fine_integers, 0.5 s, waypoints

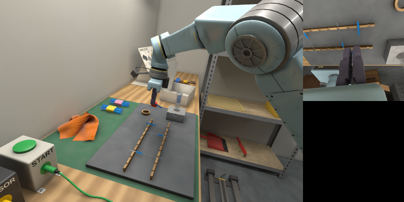R 565 -229 134, 6 8 -100, 10 -99 -7, 4. Base. Camera 451 318 364, 20 -90 -39, -96 -25 10
56506,-22878,13405,-30631,-1512,-923,366,0,0,0

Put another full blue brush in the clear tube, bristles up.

51062,-28720,22287,-28047,-3534,-9187,0,-1,-8,0
